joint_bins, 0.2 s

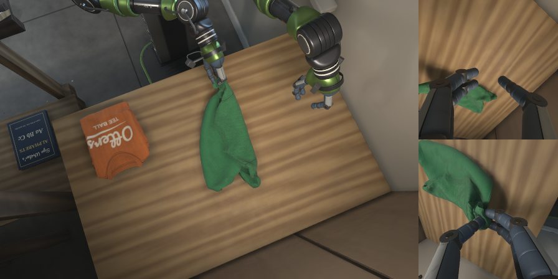R joints -45 -14 121 -41 -59 -138, 433 -12 135, 37 0 -93, -92 -13 -37, 0, tips 0 -11 145, 12 2 147, -12 4 146. L joints -6 19 102 -14 -79 -156, 638 185 212, 9 -5 -99, 94 33 7, 34, tips 0 26 145, 12 -25 146, -12 -25 146. Torso joints 684. Base. Camera 754 -197 973, -18 8 -98, 44 90 0

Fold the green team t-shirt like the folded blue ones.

128 128 130 127 127 126 0 128 128 128 128 128 128 128 128 128 129 126 130 131 129 128 73 128 130 128 128 126 128 128 126 128 128 128 128 128
